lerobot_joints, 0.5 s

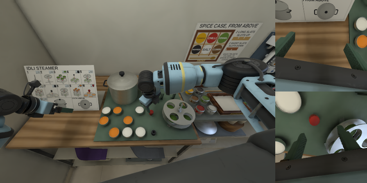R joints 110 30 -104 100 80 -91 41, 484 -177 108, 3 -27 -96, 51 -82 25, 70. L joints 52 47 -20 113 56 -89 9, 530 304 163, 46 -22 -86, -43 -90 0, 110. Torso joints 454. Base. Head -12 45. Camera 165 -17 572, 69 -15 -71, -21 -98 0
{"right_j1.pos": 110.3, "right_j2.pos": 29.8, "right_j3.pos": -103.6, "right_j4.pos": 100.2, "right_j5.pos": 80.1, "right_j6.pos": -90.8, "right_j7.pos": 40.9, "right_grip.pos": 63, "left_j1.pos": 52.5, "left_j2.pos": 46.9, "left_j3.pos": -20.3, "left_j4.pos": 113.3, "left_j5.pos": 56.0, "left_j6.pos": -88.9, "left_j7.pos": 8.7, "left_grip.pos": 100, "t1.pos": 453.8, "forward.pos": 0.0, "left.pos": 0.0, "turn_left.pos": 0.0, "pan.pos": -12.1, "tilt.pos": 44.9}

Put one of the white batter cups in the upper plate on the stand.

{"right_j1.pos": 105.8, "right_j2.pos": 30.2, "right_j3.pos": -100.1, "right_j4.pos": 100.5, "right_j5.pos": 73.3, "right_j6.pos": -81.7, "right_j7.pos": 70.4, "right_grip.pos": 63, "left_j1.pos": 52.4, "left_j2.pos": 46.9, "left_j3.pos": -20.3, "left_j4.pos": 113.2, "left_j5.pos": 56.0, "left_j6.pos": -88.8, "left_j7.pos": 8.6, "left_grip.pos": 100, "t1.pos": 454.2, "forward.pos": -0.2, "left.pos": 0.1, "turn_left.pos": 0.0, "pan.pos": -12.1, "tilt.pos": 44.8}
